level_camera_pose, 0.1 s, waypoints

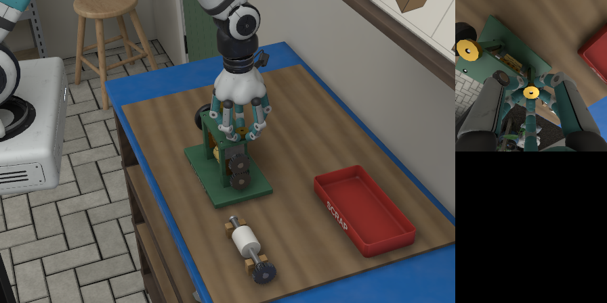R -20 837 1242, -1 100 0, 9 0 -100, 27, tips 0 -23 145, 21 -7 145, 13 17 144, -13 16 143, -21 -7 145. Base. Camera 986, -3 58 81, 100 6 0
R495709560499600500509500400027t500500500i500500500m500500500r500500500l500500500 B500500500

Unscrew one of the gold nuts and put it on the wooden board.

R495709561500600499452499412035t500501502i499501502m502504503r496506504l501500502
